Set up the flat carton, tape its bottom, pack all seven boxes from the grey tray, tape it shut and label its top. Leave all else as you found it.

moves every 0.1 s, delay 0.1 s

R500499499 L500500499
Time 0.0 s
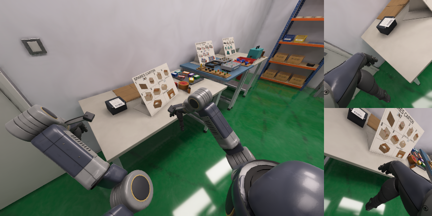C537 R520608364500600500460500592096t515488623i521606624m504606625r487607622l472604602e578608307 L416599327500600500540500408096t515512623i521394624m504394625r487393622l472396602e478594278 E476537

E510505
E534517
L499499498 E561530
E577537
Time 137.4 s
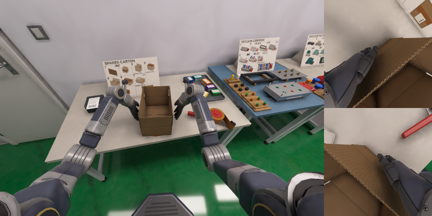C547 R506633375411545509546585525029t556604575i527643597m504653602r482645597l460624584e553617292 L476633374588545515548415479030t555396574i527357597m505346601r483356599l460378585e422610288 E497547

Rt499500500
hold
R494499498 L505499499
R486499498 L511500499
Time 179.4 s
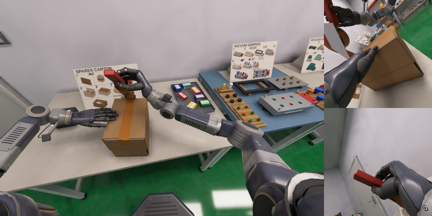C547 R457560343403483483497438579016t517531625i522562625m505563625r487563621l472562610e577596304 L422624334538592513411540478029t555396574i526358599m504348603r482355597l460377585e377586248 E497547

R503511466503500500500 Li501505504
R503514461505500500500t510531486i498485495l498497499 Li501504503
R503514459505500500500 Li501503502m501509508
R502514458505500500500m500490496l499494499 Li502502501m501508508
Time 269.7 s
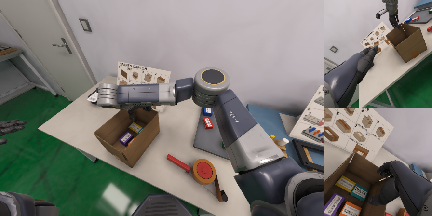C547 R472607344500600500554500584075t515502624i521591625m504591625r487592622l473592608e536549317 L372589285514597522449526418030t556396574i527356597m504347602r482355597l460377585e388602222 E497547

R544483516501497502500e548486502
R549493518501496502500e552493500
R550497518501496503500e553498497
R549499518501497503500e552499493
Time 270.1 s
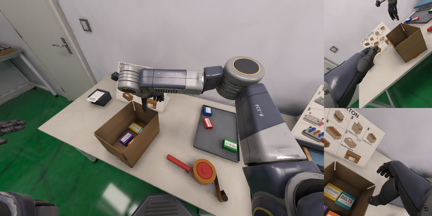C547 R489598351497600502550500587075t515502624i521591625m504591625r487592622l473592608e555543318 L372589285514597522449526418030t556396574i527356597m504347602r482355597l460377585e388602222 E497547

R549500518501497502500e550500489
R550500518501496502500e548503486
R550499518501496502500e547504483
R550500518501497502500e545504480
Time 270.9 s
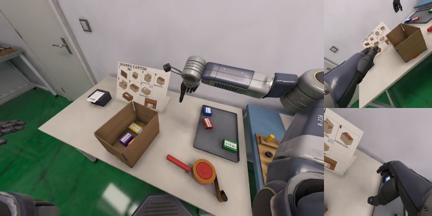C547 R531598368489599503540501592075t515502624i521591625m504591625r487592622l473592608e596545304 L371590285514597522449526418030t556396574i527356597m504347602r482355597l460377585e388602222 E497547

R549502519502496503500e526509477
R548508518502497503500
R546516517501497502500
R542524515501497502500e514521486
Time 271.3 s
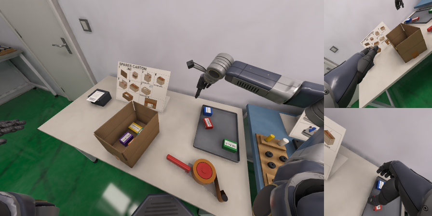C547 R552599376485599504535501594075t515502624i521591625m504591625r487592622l473592608e608549294 L371589285514597522449526418030t556396574i527356597m504347602r482355597l460377585e387602222 E497547

R538532514502497502500e511523488
R535537512502496502500e508526490
R533539511501496502500e505528492
R532540511501497503500e502529494
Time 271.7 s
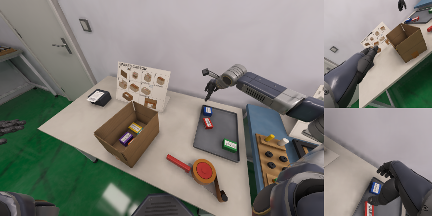C547 R569613383482598505530501596075t515502624i521591625m504591625r487592622l473592608e613560288 L371589285514597522449526418030t556396574i527356597m504347602r482355597l460377585e387602222 E497547

R531541511502497503500e500528495
R531540511502497502500e497527498
R529537510502497502500e495525500
R518523506e495517502
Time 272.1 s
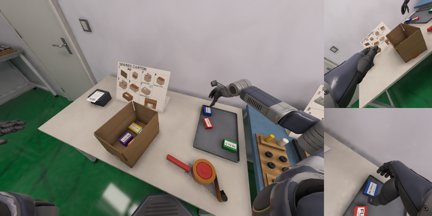C547 R582631388478597505525501597075t515502624i521591625m504591625r487592622l473592608e613572286 L371589285514597522449526418030t556396574i527356597m504347602r482355597l460377585e387602222 E497547

hold
hold
hold
R500499499
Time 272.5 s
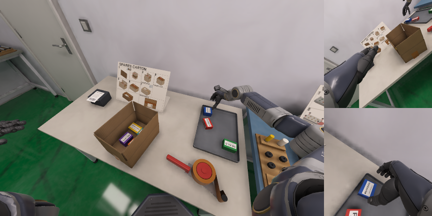C547 R587637390476597506523500597075t515502624i521591625m504591625r487592622l473592608e612576285 L371589285514597522449526418030t556396574i527356597m504347602r482355597l460377585e387602222 E497547

hold
hold
R499499499
hold
hold
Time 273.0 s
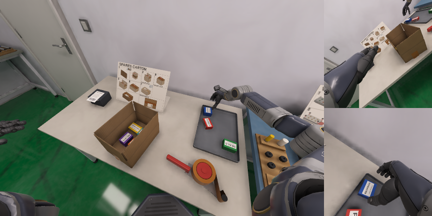C547 R586637390476597506523500597075t515502624i521591625m504591625r487592622l473592608e612576285 L371589285514597522449526418030t556396574i527356597m504347602r482355597l460377585e387602222 E497547

hold
R500519500500499500500
R499537501500498500500
R499542500e489521505
R500535500e490516504
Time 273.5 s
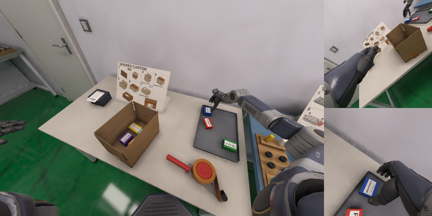C547 R586645391476597505522500598075t515502624i521591625m504591625r487592622l473592608e610581286 L371589285514597522449526418030t556396574i527356597m504347602r482355597l460377585e387602222 E497547

R500526499e492513503
R500518498
R501509499
R500503499
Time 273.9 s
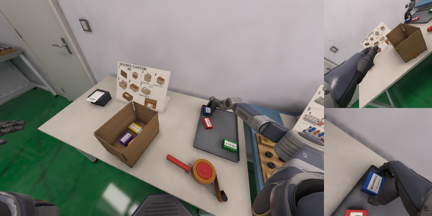C547 R586657390476597505521500598075t515502624i521591625m504591625r487592622l473592608e606587287 L371589285514597522449526418030t556396574i527356597m504347602r482355597l460377585e387602222 E497547

hold
hold
Rt500504500i500496500m500496500r500496500l500496501
Rt500511500i500488500m500488500r500488500l500488501
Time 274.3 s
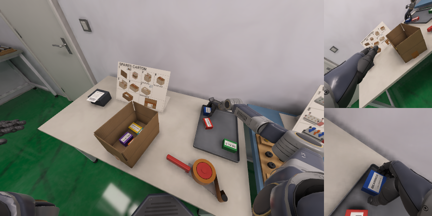C547 R586658390476597505521500598074t515502624i521591625m504591625r487592622l473592608e606587287 L371589285514597522449526418030t556396574i527356597m504347602r482355597l460377585e387602222 E497547

Rt500511500i500488500m500488500r500488500l500489501
Rt500511500i500495500m500494500r500495500
Rt500499500r500495500l500498499
Rt501511499i500494499m500498499r500496500l500498500
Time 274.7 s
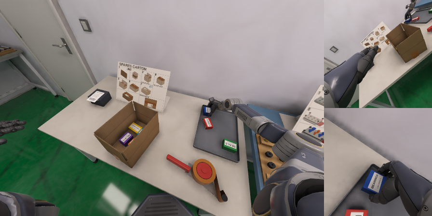C547 R586658390476597505521500598056t515510625i521581625m504581625r487581622l473580610e606587287 L371589285514597522449526418030t556396574i527356597m504347602r482355597l460377585e387602222 E497547

Rt502523497i499487499m500494499
Rt502533493i499482497m500491498r500496499
R500495499r500495499
R499477499t502532493i500481497m500489498l500497500
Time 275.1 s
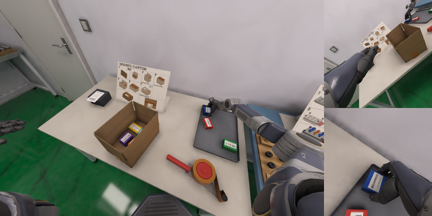C547 R586658390476597505521500598052t515513624i521580625m504580625r487577621l473578610e606587287 L371589285514597522449526418030t556396574i527356597m504347602r482355597l460377585e387602222 E497547

R497456498500501500500t502529494i500482497e512477498
R492446496500502500500t501526495i500484498m500490499r501498500e513470499
R486446494500502500500t501523496i499486498m500491499e511470499
R484447494500503500500t500520497i499488498m500492499e508472500
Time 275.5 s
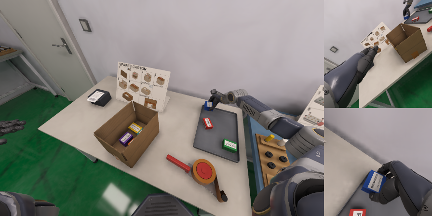C547 R583640390477597506523500597052t515513624i522580625m504580625r487576621l473575610e610579286 L371589285514597522449526418030t556396574i527356597m504347602r482355597l460377585e387602221 E497547

R484448494500503500500t500518498i499489499m500493499r501499500e505473502
R485448495500503501500t500516498e503470503
R484447494500503501500t501516498i500490499m500494499
R482448493500503500500
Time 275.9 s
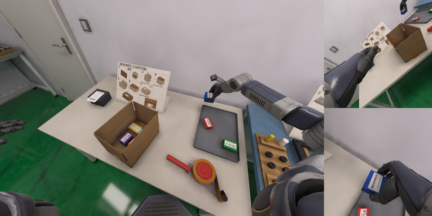C547 R576618388477597507528500596053t515512625i521580626m504580626r487576621l473575610e613566286 L371589285514597522449526418030t556396574i527356597m504347602r482355597l460377585e387602221 E497547

R479452493500503500500
R469463490499503500500t501517498e493475509
R459476487499503500500e490478512
R452488485500503500500e488486514
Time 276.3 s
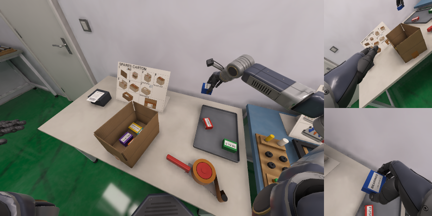C547 R565600384478597508533500594053t515512625i521580626m504580626r487576621l473575610e612555288 L371589285514597522449526418030t556396574i527356597m504347602r482355597l460377585e387602222 E497547

R450495484500503500500e485490517
R449499483500503501500e481491520
R449499483500503501500
R449499483500503500500
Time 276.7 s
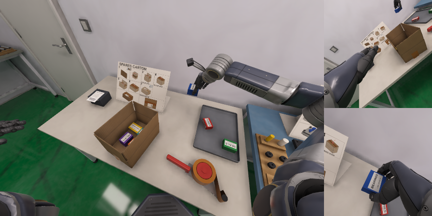C547 R543598377478597509537500593053t515512625i522580626m504580626r487576621l473575610e606549295 L371589285514597522449526418030t556396574i527356597m504347602r482355597l460377585e387602222 E497547

R449498483500503500500e470494525
R450499483499503500500e465492525
R450499484500503500500e463495524
R450499483500504500500e460498523
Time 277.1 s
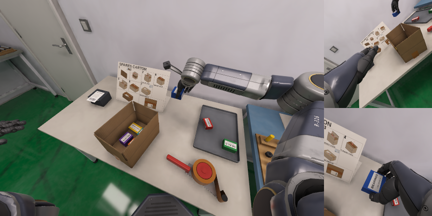C547 R520598371478597510542500591053t515512625i522580626m504580626r487576621l473575610e594547306 L371589285514597522449526418030t556396574i527356597m504347602r482355597l460377585e388602221 E497547

R450499483500504501500e456498521
R450499483500503501500e454498518
R450498483500503500500e452498515
R450498483500503500500e450499512
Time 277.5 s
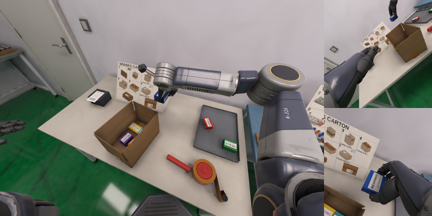C547 R498598364479597511547500588053t515512625i522580626m504580626r487576621l473575610e575546315 L371589285514597522449526418030t556396574i527356597m504347602r482355597l460377585e388602221 E497547

R450499483500503500500e448502509
R450499483500503500500e446503505
R450500484500504500500e446502500
R452505484500504501500e447506497
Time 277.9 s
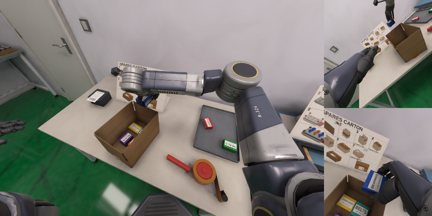C547 R475598357480597512551500586053t515512625i522580626m504580626r487576621l473575610e553546319 L371589285514597522449526418030t556396574i527356597m504347602r482355597l460377585e388602221 E497547

R456512485500503501500e453512495
R471529489e466518496
R487544494e482523498
R497551498e491528500
